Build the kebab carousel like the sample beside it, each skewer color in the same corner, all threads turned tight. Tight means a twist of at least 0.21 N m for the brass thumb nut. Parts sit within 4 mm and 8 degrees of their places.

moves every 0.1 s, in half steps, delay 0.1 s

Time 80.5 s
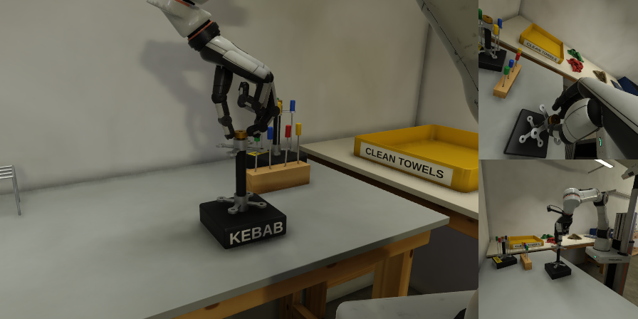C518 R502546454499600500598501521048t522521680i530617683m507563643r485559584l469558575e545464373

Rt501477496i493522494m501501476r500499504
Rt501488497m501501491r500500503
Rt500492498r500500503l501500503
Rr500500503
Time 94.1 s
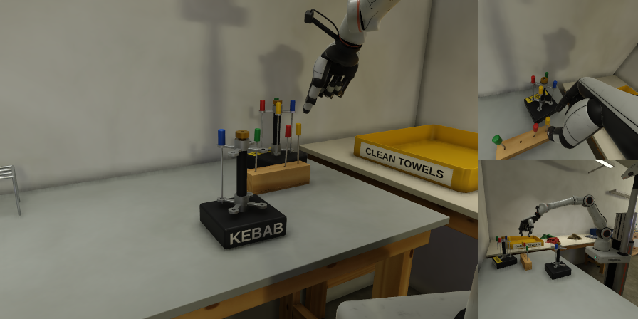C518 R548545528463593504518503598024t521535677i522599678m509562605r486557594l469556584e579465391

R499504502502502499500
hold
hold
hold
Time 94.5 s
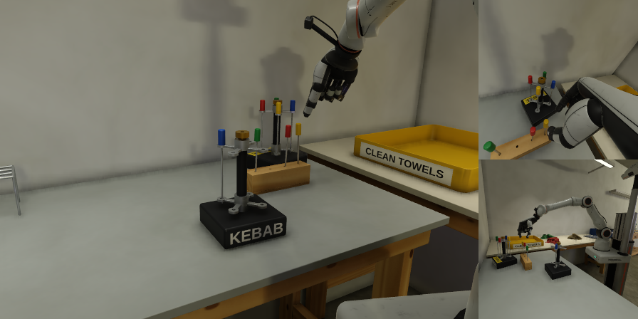C518 R548547529463593505519502598024t521535677i522599678m509562605r486557594l469556584e579466392

hold
hold
R499498498
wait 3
R493512498501500498500t500505500i500495500
R485526500
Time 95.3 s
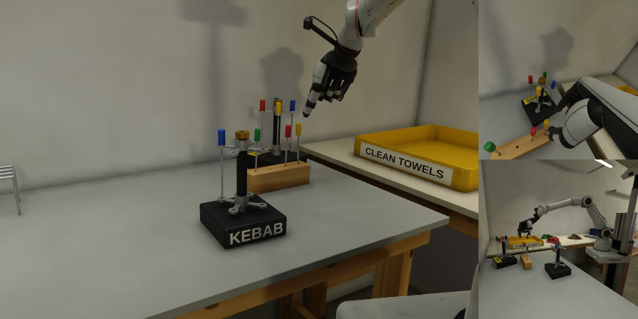C518 R548547529464593506519502598024t521535677i522599678m509562605r486557594l469556584e578466392

R482538501501500498500t500505500i500495500
R484538502501500498500t500505500i500495500
R485532500501500498500t500504500i500495500
R489526499t500504500i500495500
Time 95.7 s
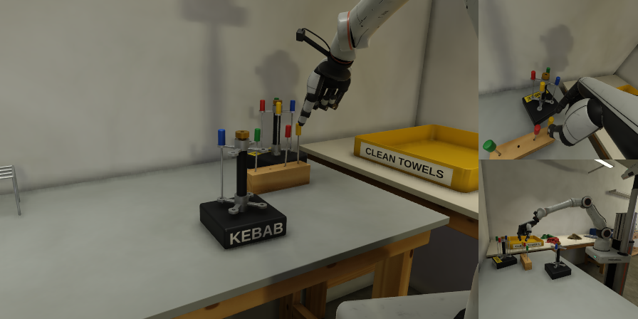C518 R544555530465594506519500598014t521542677i522592678m509562605r486557594l469556584e577468394

R494520500t500504500i500494500
R498512499t500504500i500494500
R499504498t500505500i501494500
Rt500505500i501494500
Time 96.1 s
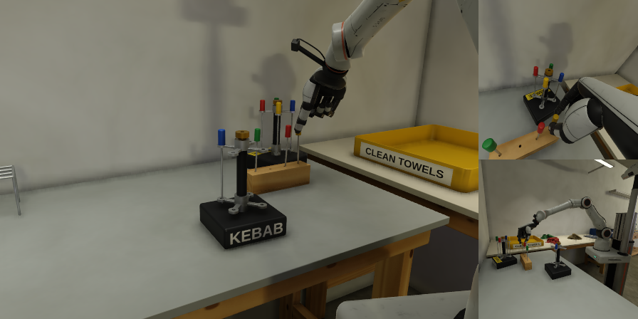C518 R542560530466594506519500598006t522547677i522585678m509562605r486557594l469556584e576469395

Rt500505500i501494500
Rt500502499i500497499
Rt500508497i501492497m500500497r500501497l501500498
Rt501514495i502487495m500499495r500500496l501501496
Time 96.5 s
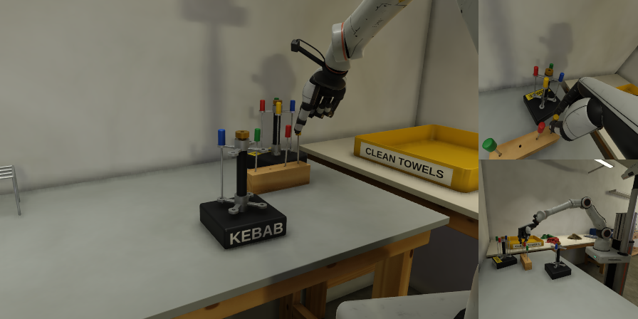C518 R542560530466594507519500598002t522548677i523582679m509562605r486557594l469556584e576469395

Rt501515495i502486495r500500496
Rt501515496i502485495m500500495r500500496l501501496
Rm500500495r500500496l501501497
Rt502515496r500501496l501501497
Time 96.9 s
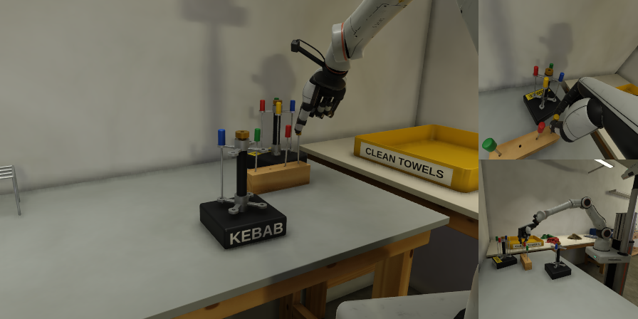C518 R542560530466594507519500598000t521550676i523581678m509562599r486557588l470557579e576469395

R501494498t502514496i502486495m500500496r500501496l500501497
R499474498t502513496i502487496m500500496r500501496l500500497
R499450498t502512496i502488496m500500496r499501496l500501497
R503426495t502511497i502489496m500500496r499501497l500501497
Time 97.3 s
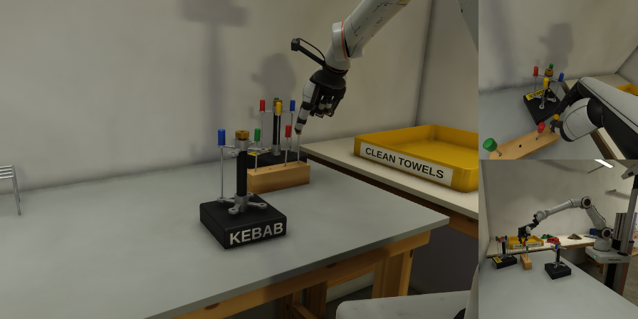C518 R542556530466594507519500598000t521550676i523581678m509562594r486558583l470558575e576467393

R504416484500498500500m500501496r499501497l500501497
R502412454500490500500t501510497r500502498
R497416422498482501500i501490497m500502498l500500499
R487424406499478502500r500502499
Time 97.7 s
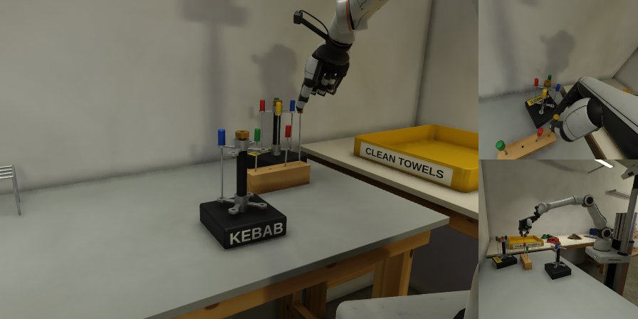C518 R542539523466594506515499599001t522550676i523581678m509563590r486560580l469559572e578460383

R473432402499474502500
R462434399499470502500
R456436400497468505500
R452442403497468505500
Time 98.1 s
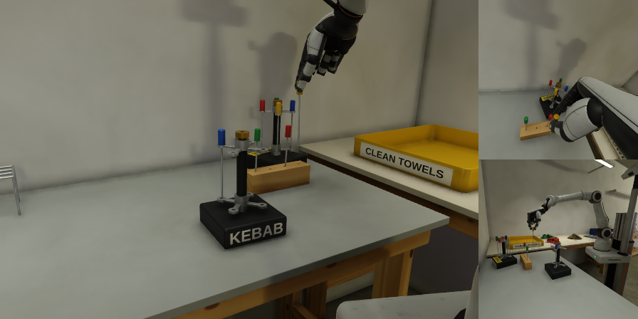C518 R536524502464593500496499600002t521550676i522582678m509564589r486561579l469559572e580452366

R446444403497466503500
R436446404497468503500
R430452411497470503500
R419462423497474505500
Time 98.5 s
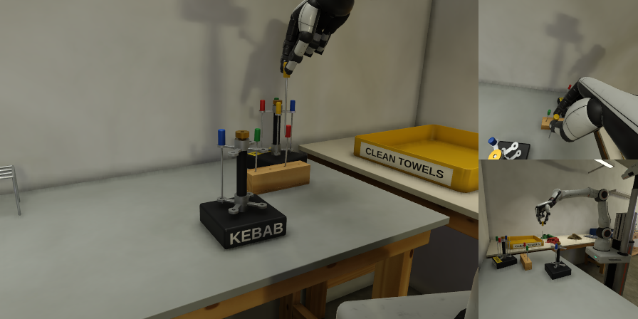C518 R524512481463593491474499596002t521550676i522582678m509564589r486561579l469559572e580449354

R413474441497478503500
R428492472497484503500
R449506497
R474508505499496502500
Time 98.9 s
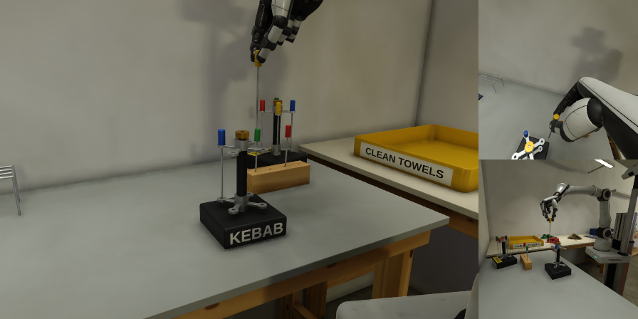C518 R508508471464592486461499592002t521550676i522582678m509564589r486561579l469559572e578449354

hold
hold
hold
hold
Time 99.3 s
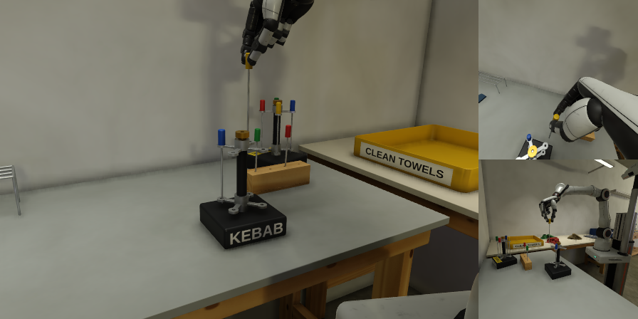C518 R506509472464592485460499591002t521550676i522582678m509564589r486561579l469559572e578449355

hold
R504498499
hold
hold
hold
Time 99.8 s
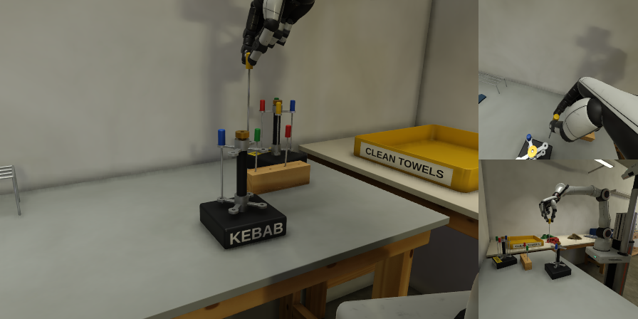C518 R506509472464592485460499591002t521550676i522582678m509564589r486561579l469559572e578449355

R506504484
R507510473
R508514469
R506518476
R504520484
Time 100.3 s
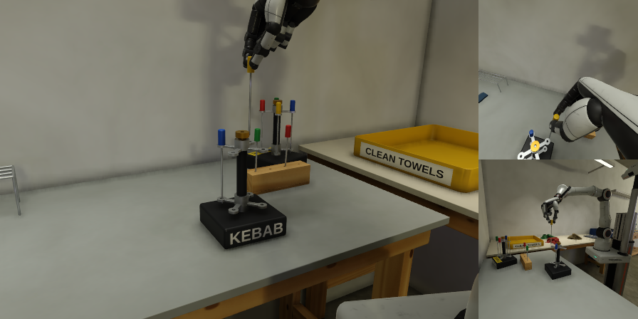C518 R507512467463592485460499591002t521550676i522582678m509564589r486561579l469559572e580448350

R503516495
R502508499
hold
hold
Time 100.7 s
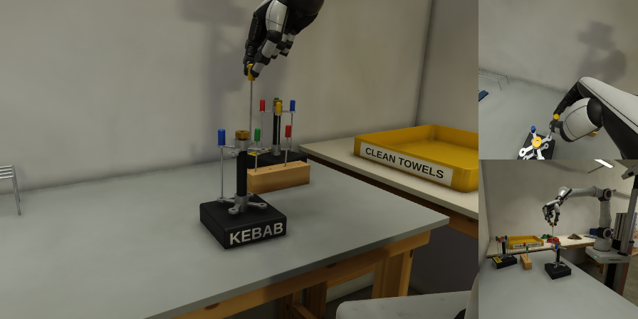C518 R507515466463592485460499591002t521550676i522582678m509564589r486561579l469559572e580448350

hold
R501522498
R501546498
R501570496
R503582495502500501500
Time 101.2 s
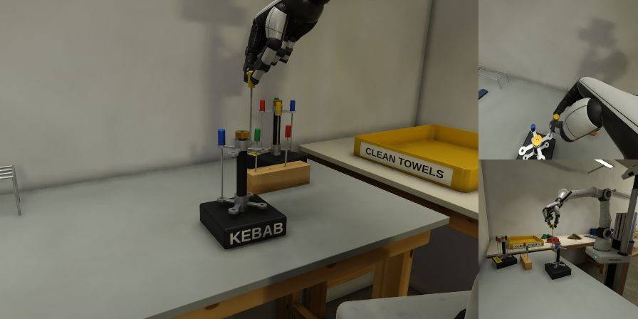C518 R507522466464592485459499591002t521550676i522582678m509564589r486561579l469559572e579448351

R503588497
R501582498
R501566498
R501546498
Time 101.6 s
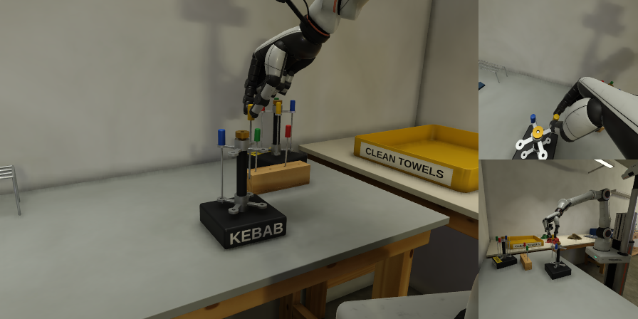C518 R507540466463592485459499591002t521550676i522582678m509564589r486561579l469559572e578449355

R502534499
R502528499
R501518498
R499504498
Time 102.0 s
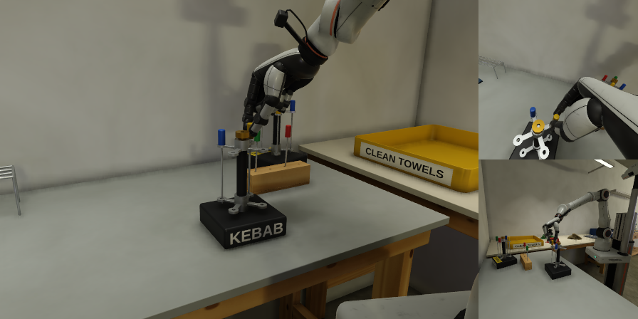C518 R507548466463592485459499591002t521550676i522582678m509564589r486561579l469559572e577450357

hold
hold
hold
R502500499t501505499i501495499
Rt500499500i500499500
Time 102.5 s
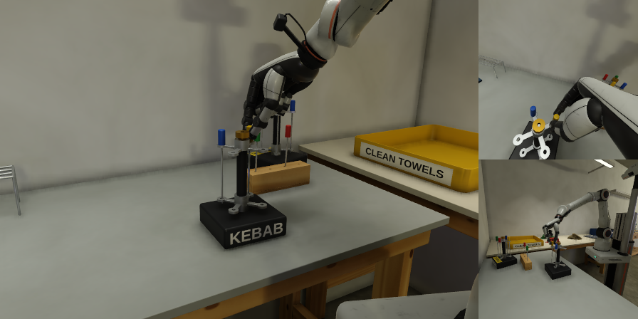C518 R507548466463592485459498591002t521550676i522582678m509564589r486561579l469559572e577450357

R503498497i500501500
R503494497t500498500i500501500
R506478498i499502500
R510460506500504500500t500498500i499503500
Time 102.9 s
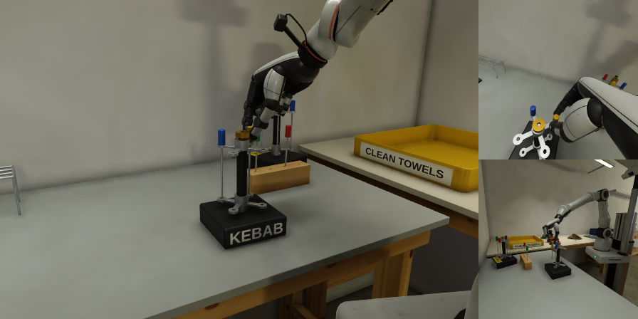C518 R507548466463592485459498591005t521547677i523583679m509564589r486561579l469559572e578449356

R520448526500516500500t500492500i499509499m500497504r500500504l501498504
R525452545498528501500t500487500i499514499m500499505r500498505l500498504
R526468555498536501500m499498511r500497510l501497508
R524488556498542499500m499501507l500499505
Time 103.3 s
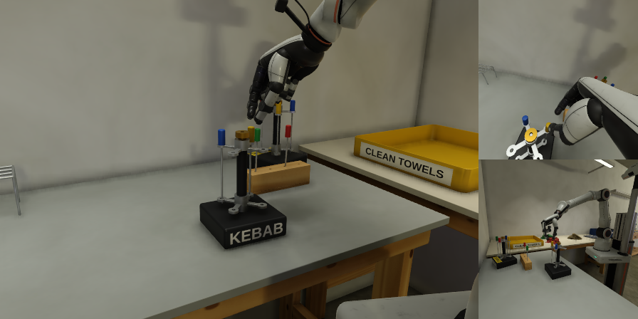C518 R511538473461592490473499596020t521538677i521595678m510563593r486559584l469557576e578449355

R519498553499544498500m500500504r500500505l501500504
R515500548499542498500m500500503r500500503l501500502
R514504544499540498500m500500503r500500503l501500502
R514504542500538500500m500500503l500500502
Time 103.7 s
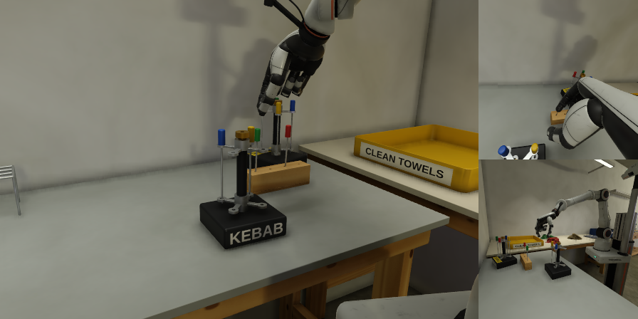C518 R514537485460592501504501600025t521534677i521599678m509562600r486558591l470556582e576450358

R512508544500540500500m500500503r500499502l500500502
R513510546499542498500m500500503
R511514549499544498500m500500503l501499501
R509524562499548498500l501499501
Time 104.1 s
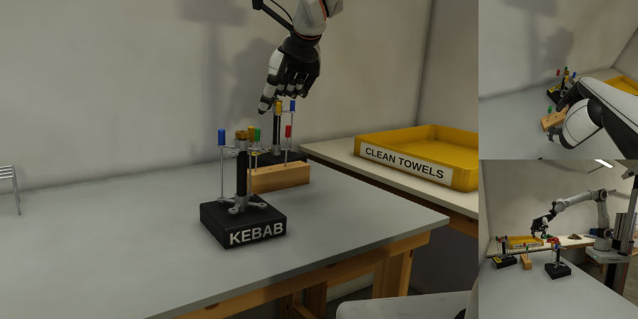C518 R517539495461592511533503594025t521534677i521599678m509562604r486557594l469556584e572452365

R505532563499544498500
R498536544501530498500
R496530522501518498500
hold
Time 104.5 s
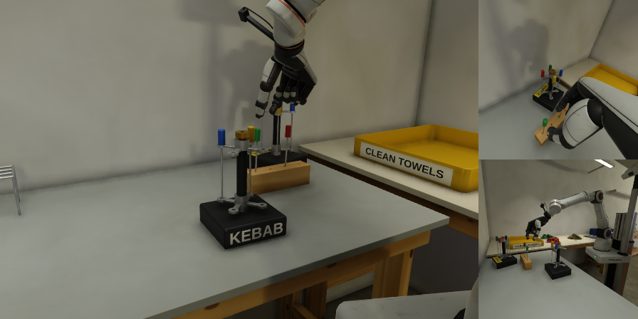C518 R517546507466592520557503582025t521534677i521599678m509561605r486557594l470555584e566458375

R499502498
hold
hold
R497514503t500504500i500497500
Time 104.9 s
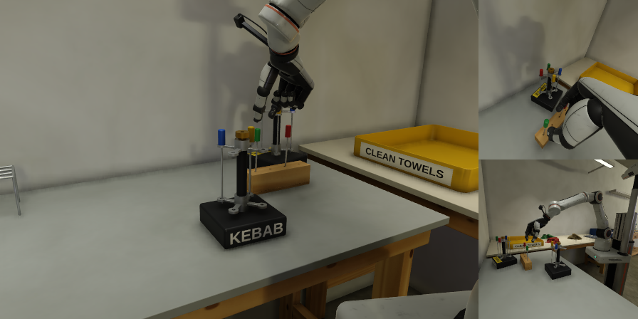C518 R517547508467592521559502581025t521534677i521599678m509561605r486557594l470555584e565458375

R490528509498500501500t500505500i500496500
R487536512t500505500
R486536510t500504500i500496500
R489534507500500500500t500504500i500496500
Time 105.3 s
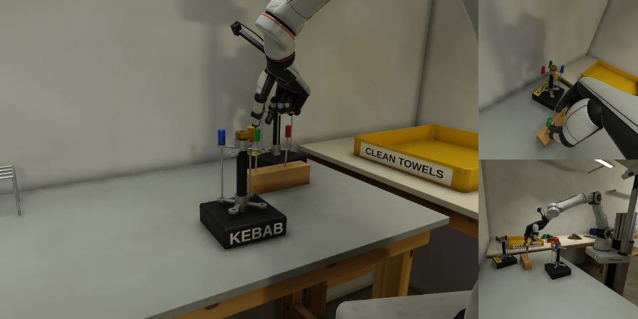C518 R514553510467592520559504581018t521539677i522596678m509561605r486557594l470555584e563461380

R491528507t500504500i500496500
R495520504t500504500i500496500
R498512501t500504500i500496500
Rt500504500i500496500
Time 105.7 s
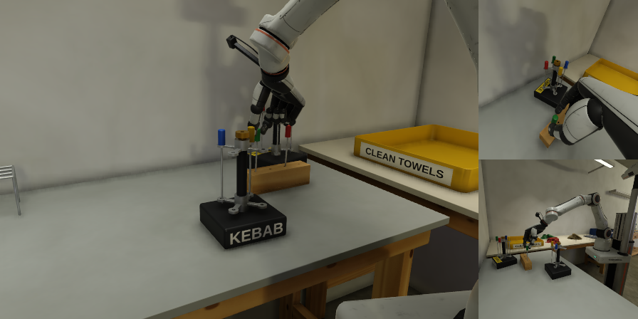C518 R512559511467592520559504581011t521544677i522591678m509562605r486557594l470555584e561463383

Rt500504500i500495500
Rt500504500i500495500
Rt500504500i501495500
Rt500504500i501495500
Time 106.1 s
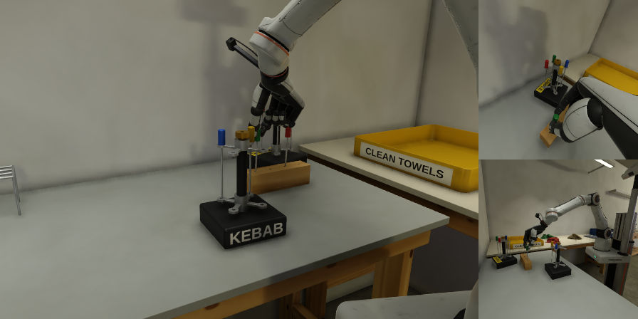C518 R512560511467592520559504581003t522549677i522585678m509562605r486557594l470555584e561463383

Rt500501500i500499500
Rt500505498i500495498m500500499r500500499l500500499
Rt500510496i501490496m500500496r500500496l500501497
Rt501515495i502486495m500499495l501501496
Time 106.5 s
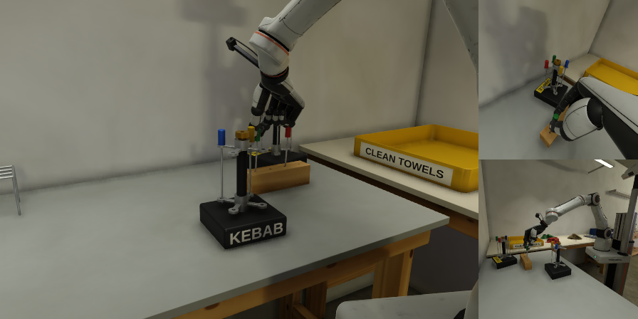C518 R512560511467592520559504581001t522550676i522583678m509562605r486557593l470555584e561463383

Rt501514496m500500495r500500496l501501496
R501494498t501512496i502488496m500500495r500500496l501501496
R504474499t501511497i502489497m500500496r500500496
R504450499t501510497i502490497m500500496r500501496l500501497
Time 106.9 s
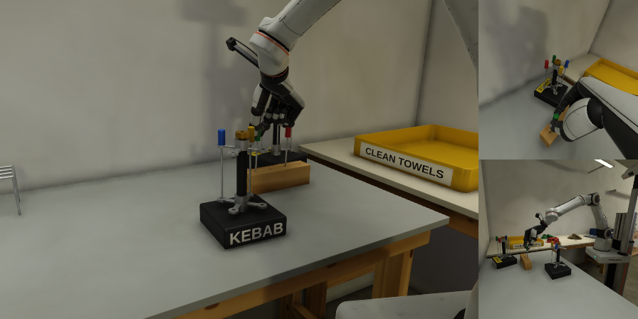C518 R512559511467592520559504581000t522551676i522583678m509562598r486557588l470557579e561463382

R508426498500502500500m500500496r500501496l500501497
R512410490500504500500t501509497i501491497m500500496r499501496l500501497
R520404466500512500500m500500496r499501496l500501497
R524406437500522500500m500501496l500501497
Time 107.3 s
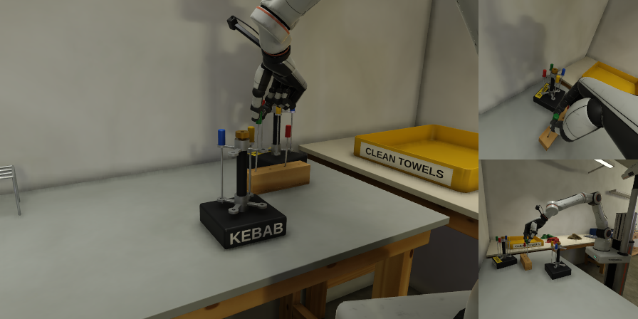C518 R514543510468592521561503579000t522551676i523583678m510562593r486558583l470558575e564458376

R520410414499528498500t501509498r500502498l500501498
R514418401499532496500m500502498
R504430395499536496500i501492498r500502499
R499434390498540499500r499502499
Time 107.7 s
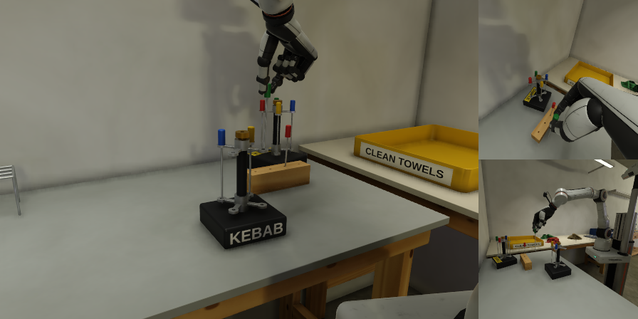C518 R518524492474592529577502564001t522551676i523583678m510564590r486559580l469559572e568452361

R493440386497542497500
R489444385497542497500
R483450386497542497500
R478454384497542497500
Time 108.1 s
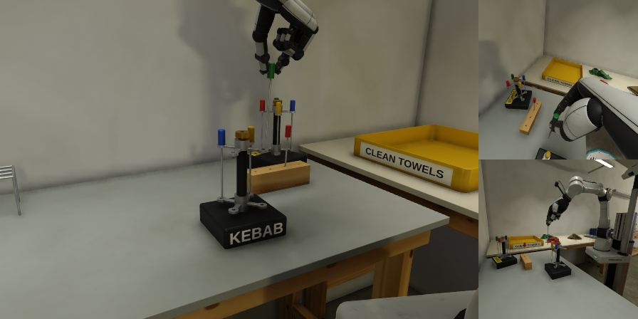C518 R517511468485592536593501537001t522551676i522583678m510564589r485561580l469559572e569450352

R468462384497538497500
R460472386497536497500
R447492398496532499500
R437512414496528499500
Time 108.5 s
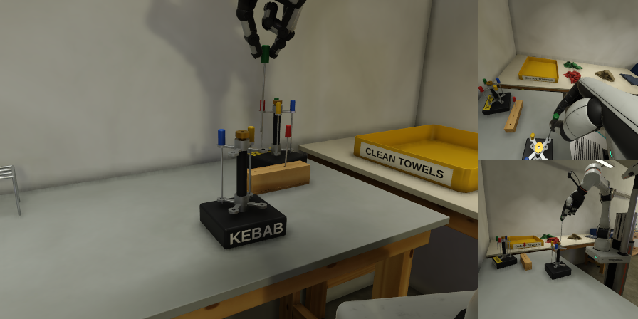C518 R510503443496592539599500510001t522551676i522583678m510564589r485561580l469559572e563451351

R444526449498518499500
R460532482498510499500
R481522497
hold
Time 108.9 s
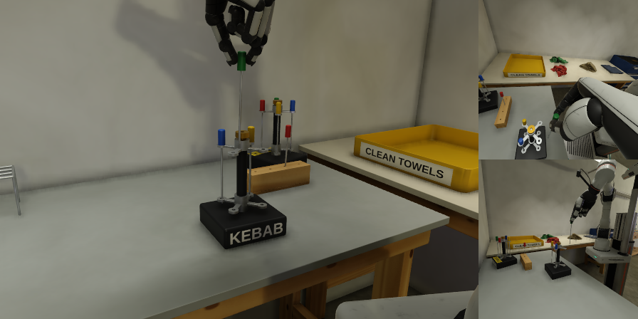C518 R500509434502592538600499498001t522551676i522583678m510564589r485561580l469559572e555454354

hold
hold
R498502517
R497508534
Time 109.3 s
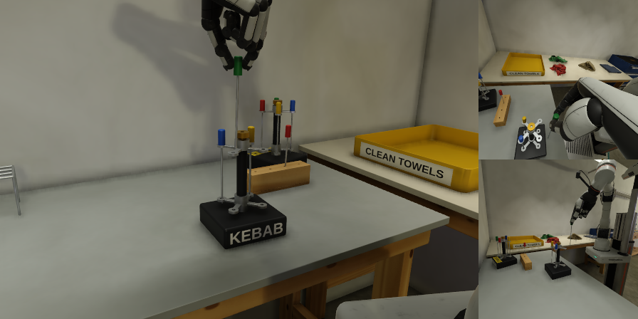C518 R499509434502593538600499498001t522551676i522583678m510564589r485561580l469559572e554454355

R495516541
R494518533
R499518519
R502518506
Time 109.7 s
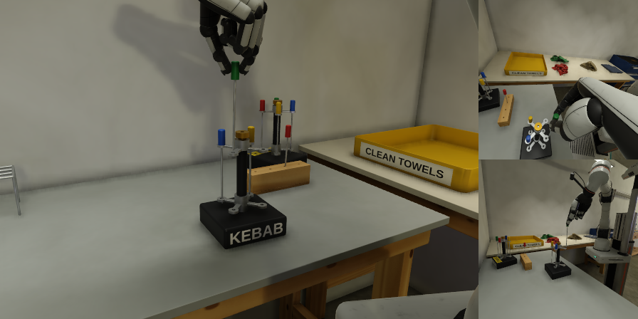C518 R498513442502593537600499498001t522551676i522583678m510564589r485561580l469559572e550456359

R501510498
hold
hold
hold
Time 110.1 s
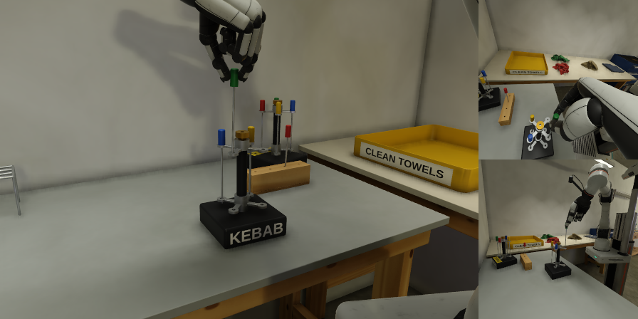C518 R497515442502593538600499498001t522551676i522583678m510564589r485561580l469559572e551456359

R502520499
R502546499
R500570500499502498500
R498580499499500496500
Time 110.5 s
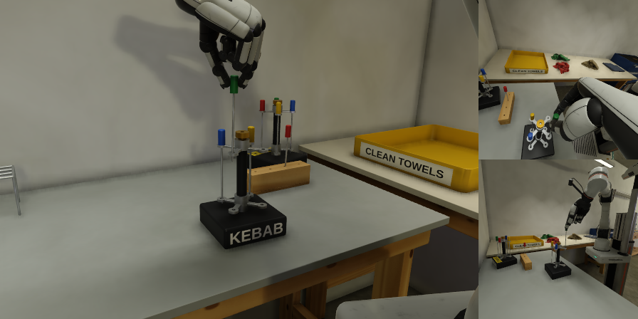C518 R497522442502593538600499498001t522551676i522583678m510564589r485561580l469559572e549457359

R499586498499500496500
R501580498
R504562499
R504546499
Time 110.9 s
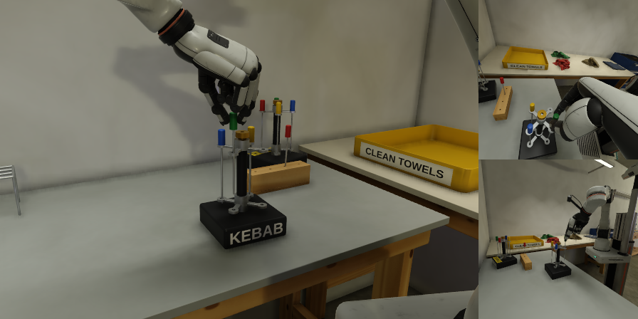C518 R497540442505593537600496497001t522551676i522583678m510564589r485561580l469559572e546459361

R504534499
R503528497
R503514497
hold
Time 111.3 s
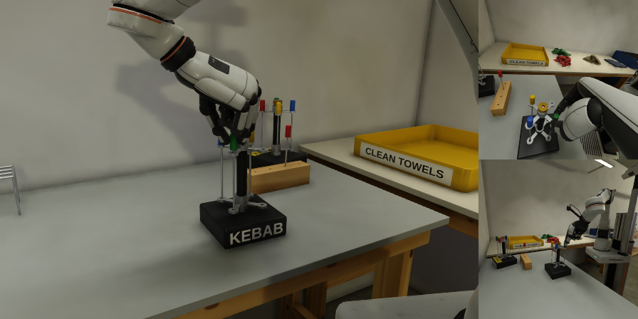C518 R497548442504593537600496497001t522551676i522583678m510564589r485561580l469559572e545460362

hold
R502498499
hold
hold
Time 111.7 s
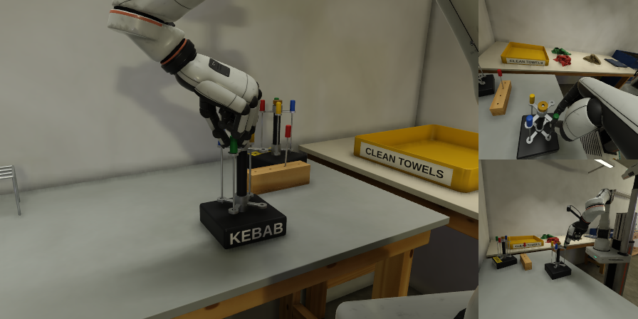C518 R497548442504593537600497498001t522551676i522583678m510564589r485561580l469559572e545460362

Rt501506499i501493498
R504500499t500502499i500498499
Rt500499500i500501500
R503494497i500501500
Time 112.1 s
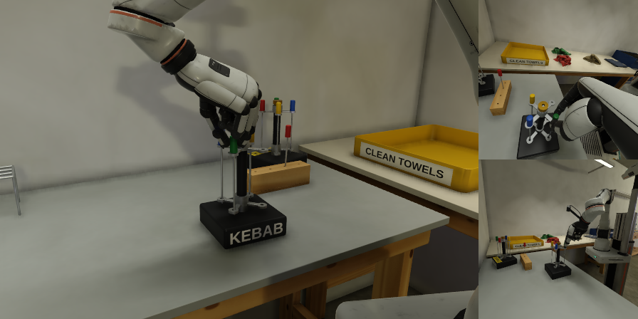C518 R497548442504593537600497498002t522550676i522584678m510564589r485561580l469559572e545460362

R502476493t500498500i500502500
R503456495t500498500i499502500
R517446518500496500500t500494500i499506500m500499502r500499502l500499502
R534446547500492500500t500489500i499510500m499501505r500498506l500500504
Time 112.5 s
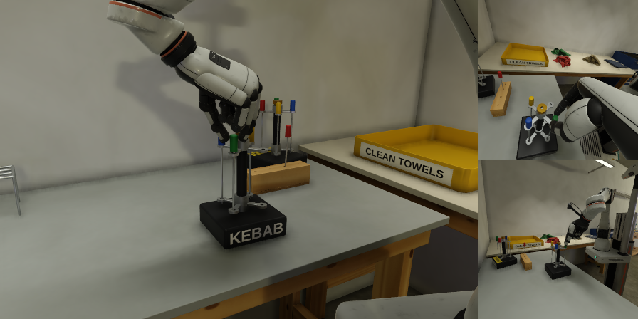C518 R497542442504593537600497498006t521548676i522586678m510564589r485561580l469559572e547458361

R550464575501486502500t500488500i499512500m499499507r500498505l501497507
R559482594502482501500t500491500i500508500m499498511r500498509l501499504
R561496599502480501500l501498506
R559502600502478501500m500500503r500499507l501499505
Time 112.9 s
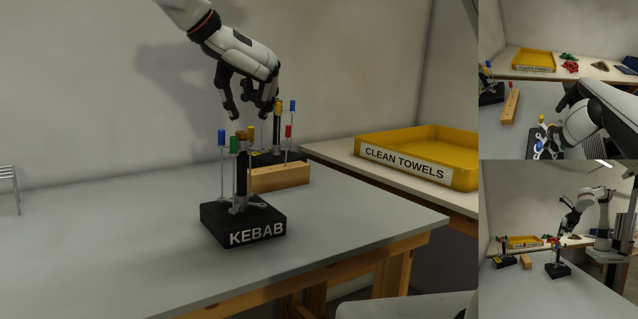C518 R508536460499593537600498509024t521535676i522599678m509562600r486557588l469557579e554456363

R562504603504476501500m500500503r500500503l501498504
R564506603504476501500m500500503r500500502l500500502
R562510603504476501500m500500503l500500501
R559514600505476503500m500500502
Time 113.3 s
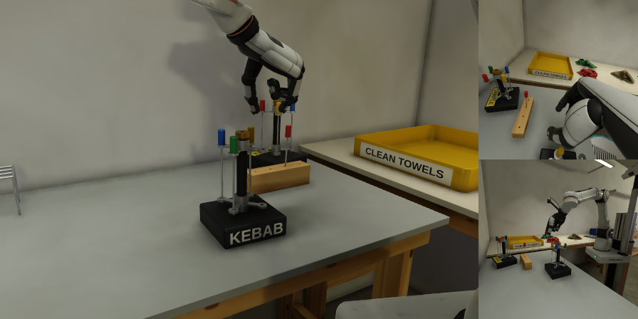C518 R520537483491593536596498527025t521534676i522599678m509562604r486557593l469556584e559456369

R557514600505478503500
R557516602504480501500l501500501
R554522599504482501500
R547526589505484503500
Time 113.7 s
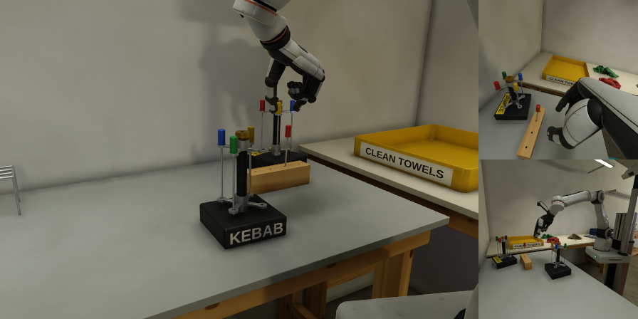C518 R531541505485592535591499542025t521534676i522599678m509561605r486557594l470556584e562460378

R531526566505490503500
R513524540504496501500
R502514516
R501504502
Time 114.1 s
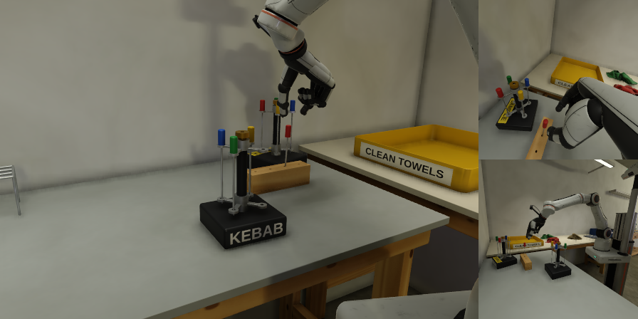C518 R537547518481592535588499548025t521534676i522599678m509561605r486557594l470556585e563463384

hold
hold
R497514505501500502500t500502500i500496500
R495528512499500504500t500505500i500494500
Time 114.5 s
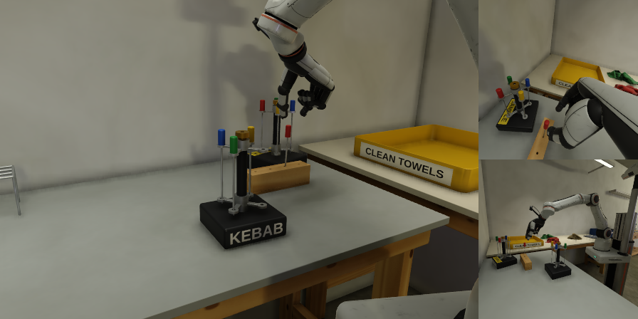C518 R536547518481591536588499548024t521534676i522599678m509561605r486557594l470556585e563464384

R494538514499500504500
R495536514499500504500t500504500i500494500
R497534511t500504500i500494500
R498528509i500494500
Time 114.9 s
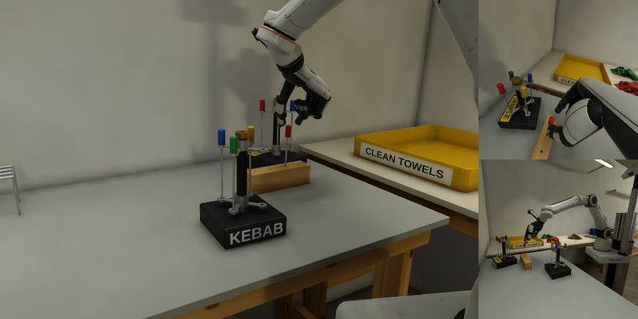C518 R535555521479591535588502548016t522540677i522592679m509561605r486557594l470556585e561467389

R497520505t500504500i500493500
R499510502t500504500i500494500
R500504500t500504500i501493500
Rt500504500i501493500
